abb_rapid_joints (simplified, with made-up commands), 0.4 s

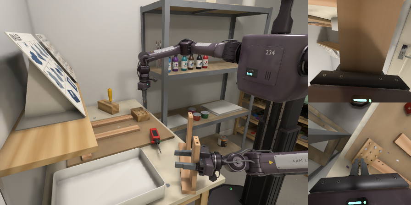R joints 101 69 -118 61 -76 12 -51, 468 -584 156, 1 0 -100, 72 69 0, 6. L joints 25 39 -76 92 40 0 44, 567 56 133, 88 -47 2, 47 88 0, 59. Torso joints 786. Base. Camera 861 525 574, -36 -86 -36, -92 39 -1
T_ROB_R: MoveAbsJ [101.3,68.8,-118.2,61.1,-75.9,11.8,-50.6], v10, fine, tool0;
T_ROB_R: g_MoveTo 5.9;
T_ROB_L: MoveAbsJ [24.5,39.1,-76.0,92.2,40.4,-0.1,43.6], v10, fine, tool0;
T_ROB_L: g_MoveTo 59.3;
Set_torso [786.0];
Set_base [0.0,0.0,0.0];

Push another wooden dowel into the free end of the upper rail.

T_ROB_R: MoveAbsJ [109.5,75.1,-115.3,85.6,-83.9,5.5,-23.6], v300, fine, tool0;
T_ROB_R: g_MoveTo 0.4;
T_ROB_L: MoveAbsJ [24.3,38.6,-76.1,91.5,40.9,0.4,43.4], v10, fine, tool0;
T_ROB_L: g_MoveTo 49.7;
Set_base [0.2,0.0,0.0];
